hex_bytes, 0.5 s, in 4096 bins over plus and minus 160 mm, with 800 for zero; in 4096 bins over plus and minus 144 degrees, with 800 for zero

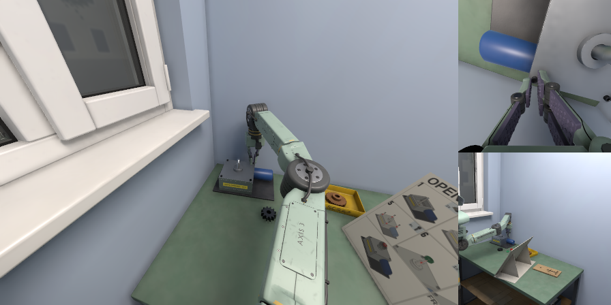R 119 435 655, 2 100 6, -100 2 -6, 9. Base. Camera 536, 0 51 86, 100 0 0

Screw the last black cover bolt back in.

8187BC802801802AB0F00800800800
